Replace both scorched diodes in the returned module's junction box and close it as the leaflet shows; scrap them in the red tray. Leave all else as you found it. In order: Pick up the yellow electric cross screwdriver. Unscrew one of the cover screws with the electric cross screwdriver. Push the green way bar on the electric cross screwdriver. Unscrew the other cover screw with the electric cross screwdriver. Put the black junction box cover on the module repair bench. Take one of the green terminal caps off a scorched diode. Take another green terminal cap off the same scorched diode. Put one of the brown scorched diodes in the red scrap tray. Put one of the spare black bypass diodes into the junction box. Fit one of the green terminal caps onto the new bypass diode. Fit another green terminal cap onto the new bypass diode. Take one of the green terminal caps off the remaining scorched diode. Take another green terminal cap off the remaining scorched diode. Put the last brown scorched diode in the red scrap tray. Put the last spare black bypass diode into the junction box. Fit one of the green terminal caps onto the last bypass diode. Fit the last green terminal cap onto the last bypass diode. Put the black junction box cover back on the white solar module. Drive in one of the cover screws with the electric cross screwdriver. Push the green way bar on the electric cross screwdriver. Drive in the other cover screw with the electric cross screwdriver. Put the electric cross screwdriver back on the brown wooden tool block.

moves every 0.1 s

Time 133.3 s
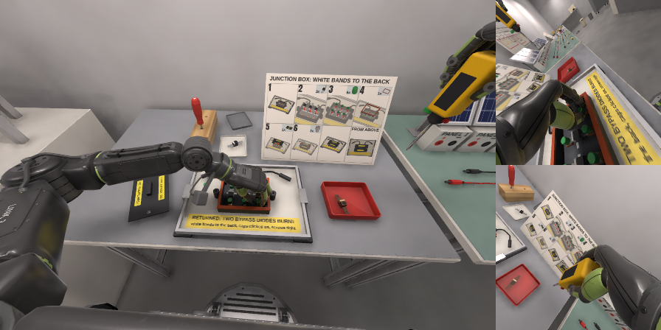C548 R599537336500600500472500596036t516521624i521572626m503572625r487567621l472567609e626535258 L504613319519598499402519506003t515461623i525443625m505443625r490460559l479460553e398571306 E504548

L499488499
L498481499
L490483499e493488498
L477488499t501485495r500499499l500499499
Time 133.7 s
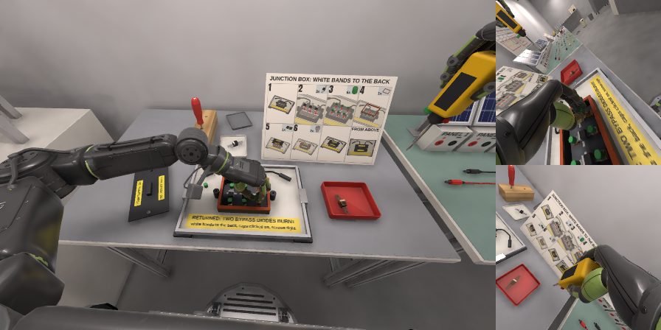C548 R599537336500600500472500596036t516521624i521572626m503572625r487567621l472567609e626535258 L501607319519598499402519506003t515461623i524444625m505443625r490459557l478459551e397567306 E504548

L460494498
L444497497500500501500
L434500497r499498499
L433500497500500501500
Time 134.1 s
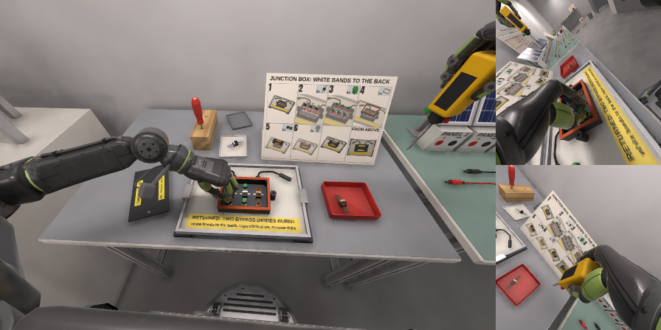C548 R599537336500600500472500596036t516521624i521572626m503572625r487567621l472567609e627535258 L478606318518598499402518505003t515461624i524444625m505443625r490457556l478458551e381565291 E504548

L442501497
L456503498
L473508499
L488515500e497498494
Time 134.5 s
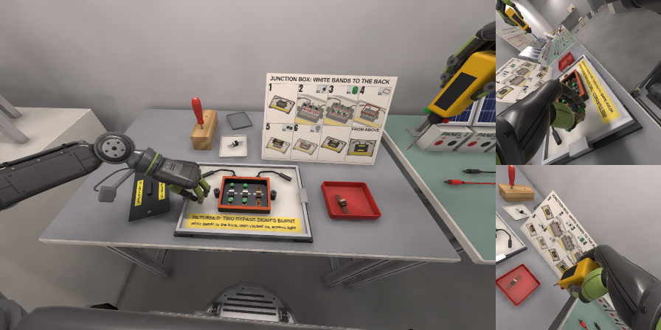C548 R599537336500600500472500596036t516521624i521572626m503572625r487567621l472567609e627535258 L462608318518598499402518506003t515461624i524444625m505443625r490457555l478458551e372563276 E504548

L497518500
L499517499500500501500
L500514498
L500509499
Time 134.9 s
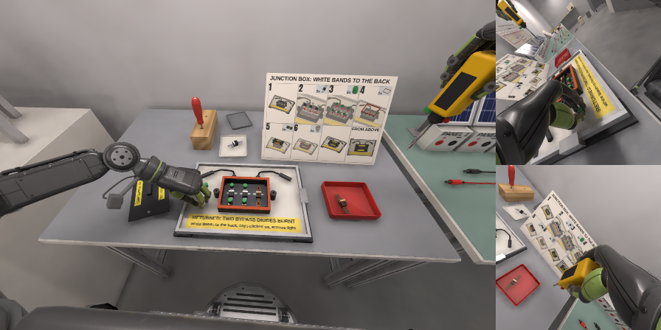C548 R599537336500600500472500596036t516521624i521572626m503572625r487567621l472567609e627535258 L462615318517598499402518506003t515461624i524444625m505443625r490457555l478458551e372563276 E504548

L499505499
L499502499
hold
hold
Lt501488495i498507497m500506497r500501501l500500501
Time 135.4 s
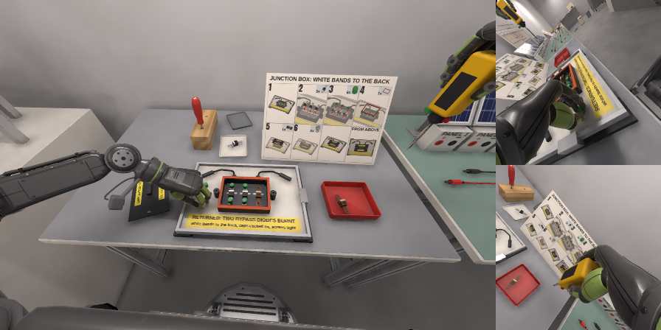C548 R599537336500600500472500596036t516521624i521572626m503572625r487567621l472567609e627535258 L462616318517598499402517505002t515461624i524444625m505443625r490457556l478458551e372564276 E504548

Lt501497498i499500499m501500499r500502504l500500503
Lt500508500i500493500m501494500r500502507l501502507
Lt500511501i501491500m501492500r500502508l501502504
Lt500513501i500492500m500493500l500501503
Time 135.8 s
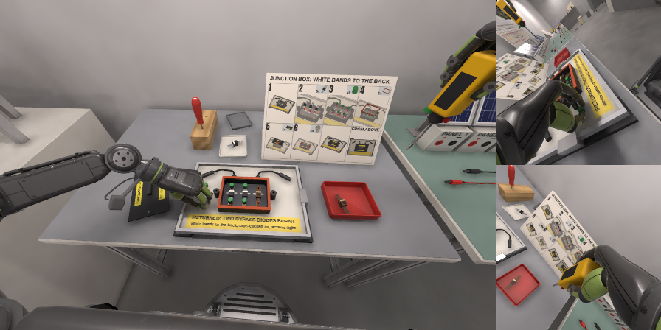C548 R599537336500600500472500596036t516521624i521572626m503572625r487567621l472567609e626535258 L462616318517598499402518506013t515464623i525436625m506436625r490460563l478460556e372564276 E504548

Rt502534488 Lt499513502i499496500l500500502
Lt499513502m500499500r500500502
Lt499512502
Lt500512502l501500501
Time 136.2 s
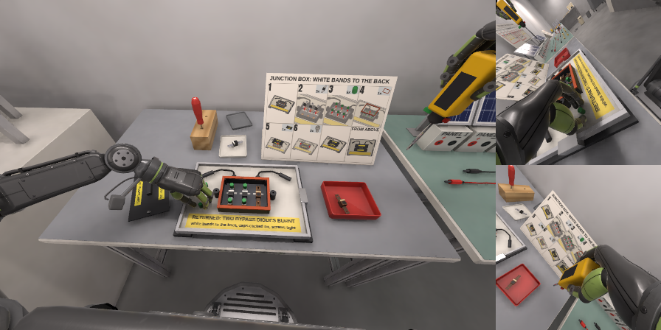C548 R599537336500600500472500596036t517521624i521572626m503572625r487567621l472567609e626535258 L462616318517598499402517505021t515470623i524434625m506434625r490460566l478460558e372564276 E504548

Lt500512502
L498499499
L498495499t499511502l500501501
L498489499t499509502
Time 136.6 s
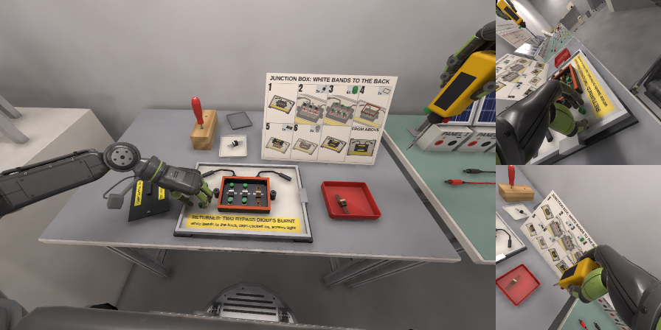C548 R599537336500600500472500596036t517521624i521572626m503572625r487567621l472567609e626535258 L462614318517599499402517505031t515480625i524434625m506434625r490460566l479461559e372563276 E504548

L499482499t500501501
L502479499500497500500t500493499
L508480500500492500500t500491499
L514482502500484501500t500493499
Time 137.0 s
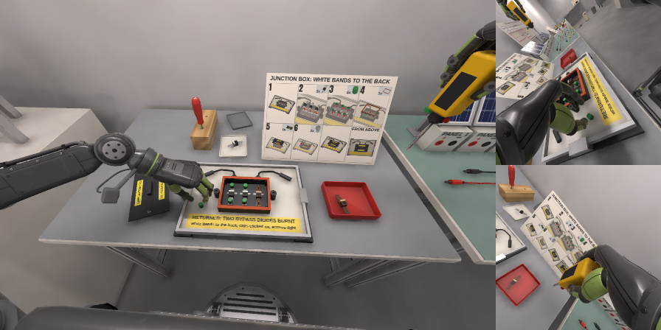C548 R599537336500600500472500596036t517521624i521572626m503572625r487567621l472567609e627535258 L464607318517599500401517497025t515474625i524434625m506434625r490460566l478461559e371561276 E504548

L521483503500477502500
L525485503500473502500
L528488503499471502500
L529492503499471502500
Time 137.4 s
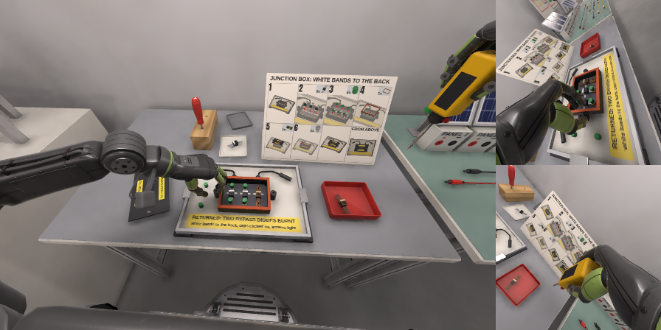C548 R599537336500600500472500596036t517521624i521572626m503572625r487567621l472567609e627535258 L475601320511599505410512459024t515472624i524434625m506434625r490460566l478461559e375560282 E504548

L531495504499470502500
L535497505498468501500
L538498507498465501500
L540500507498462501500
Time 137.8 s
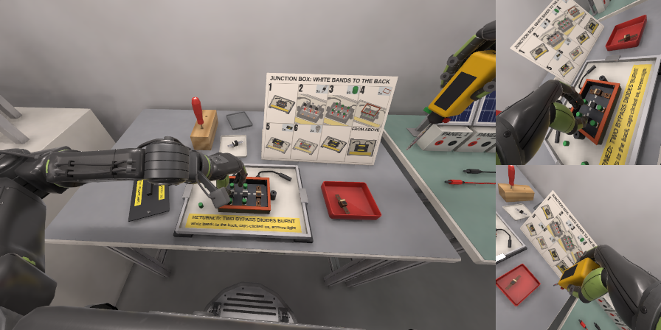C548 R599537336500600500472501596036t517521624i521572626m503572625r487567621l472567609e627535258 L490601323505600506439508421024t515472624i524434625m506434625r490460566l478461559e392564302 E504548

L539504507498460501500
L536508505497462501500
L530512503497466502500e571506524
L519512502498476502500e549500513
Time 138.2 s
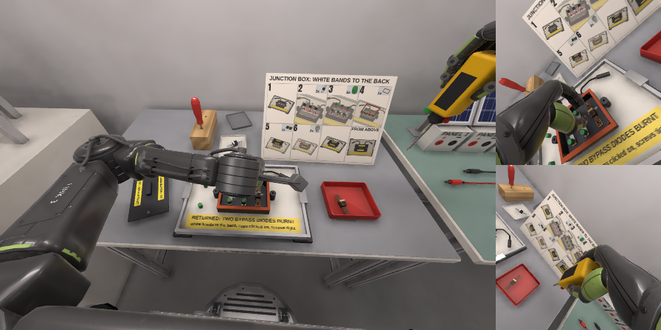C548 R599537336500600500472500596036t517521624i521572626m503572625r487567621l472567609e626535258 L504605325501600504486504401024t515472624i524434625m506434625r490460566l478461559e423568318 E504548

L509510501500486501500e527497506
L502506500500494500500e512498502
hold
hold
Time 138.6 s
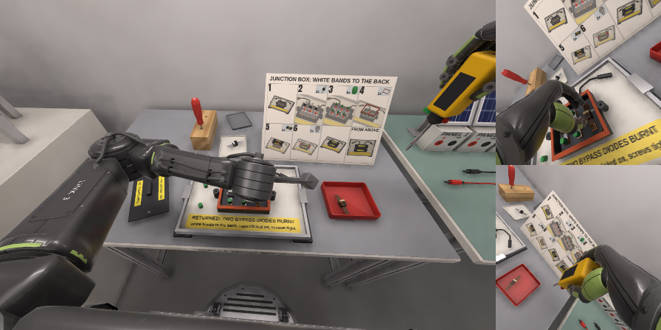C548 R599537336500600500472500596036t517521624i521572626m503572625r487567621l472567609e626535258 L505607326500600504495504400024t515472624i524434625m506434625r490460566l478461559e430568320 E504548

hold
hold
hold
hold
hold
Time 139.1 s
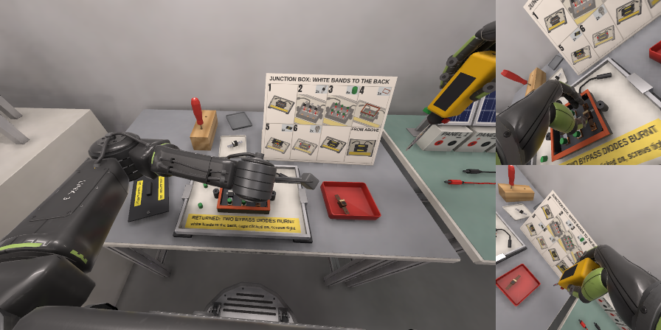C548 R599537336500600500472500596036t517521624i521572626m503572625r487567621l472567609e626535258 L506607326500600504494504400024t515472624i524434625m506434625r490460566l478461559e430568320 E504548

L498505499e500499500
L497511499e498498500
L498512499e499498500
L499510499e501499500
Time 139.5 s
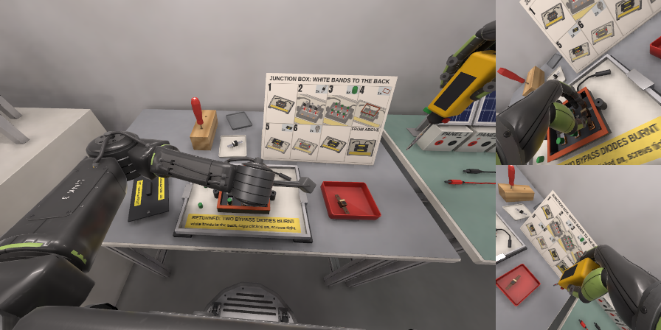C548 R599537336500600500472500596036t517521624i521572626m503572625r487567621l472567609e626535258 L505611326500600504494504400024t515472624i524434625m506434625r490460566l478461559e429567320 E504548

L499507499e501499500
L498505499
hold
L499501499t500501500
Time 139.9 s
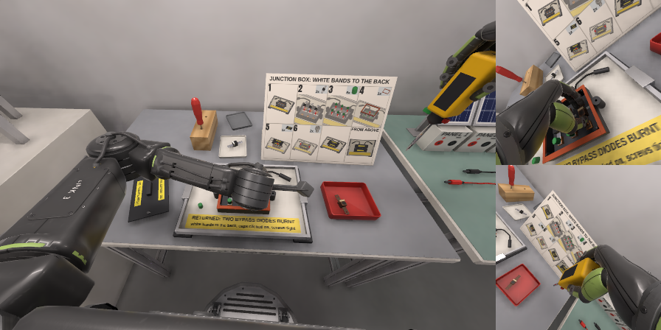C548 R599537336500600500472500596036t517521624i521572626m503572625r487567621l472567609e626535258 L505614326500600504494504400022t515471624i524434625m506434625r490460566l478461559e429567319 E504548

hold
Lt500502500
Lt500497500i500504500m500505500
Rt500534488m501489496
Lt500502500i500504500m500505500
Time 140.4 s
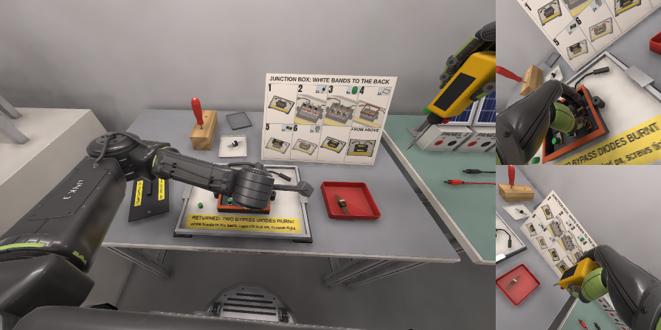C548 R599537336500600500472500596036t516521624i521572626m504572625r487567621l472567609e626535258 L505614326500600504494504400018t515470624i524437625m506437625r490460566l478461559e429567320 E504548

Lt500499500i500500499m500500499
Lt501495499i500502500m500502499r500500498l501499499
Lt501492498i500502499r500500497l501500497
Lm500503499l501500497
Li499504499m500504499r500500497l501500497
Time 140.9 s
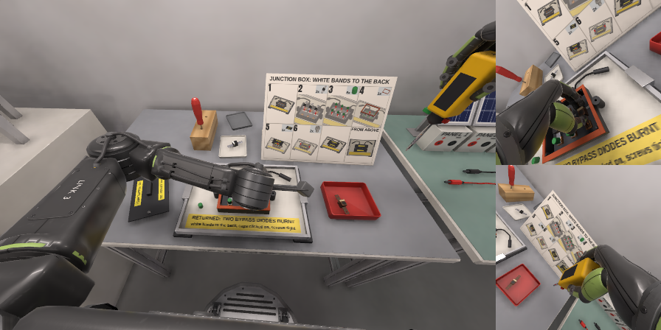C548 R599537336500600500472500596036t516521624i521572626m504572625r487567621l472567609e626535258 L505614326500600504494504400017t515469624i524437625m506437625r490460564l479461557e429567320 E504548

Lr500500497
Ll500500498
Lr500500497l500500498
L499498499
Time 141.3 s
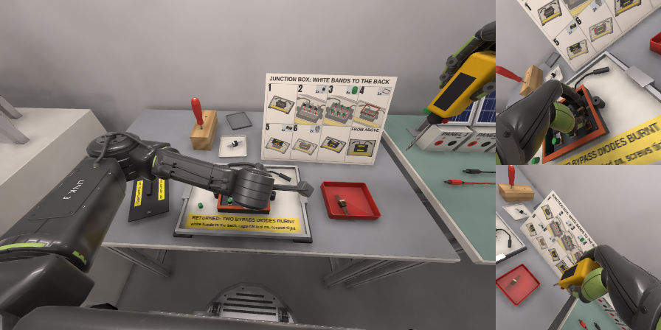C548 R599537336500600500472500596036t516521624i521572626m504572625r487567621l472567609e626535258 L505614326500600504494504400016t515469624i523438625m506438625r490460561l479461554e429567319 E504548

L499493499i500503499r500499497l500499498
L499486499
L499481499e503482503
L500480499e503475504
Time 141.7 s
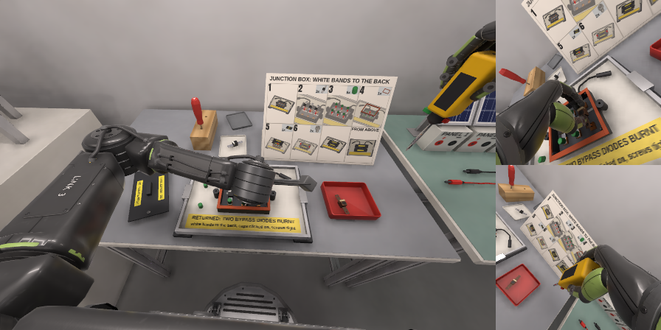C548 R599537336500600500472500596036t516521624i521572626m504572625r487567621l472567609e626535258 L505608326500600504495504400016t515469624i524438625m507438625r490459558l478460552e430563320 E504548

L508481499500505500500r500499499l500499499e507478503
L519483499500511500500e509486503
L535485501500520500500e516489503
L550485502500527500500r500499499e524490503
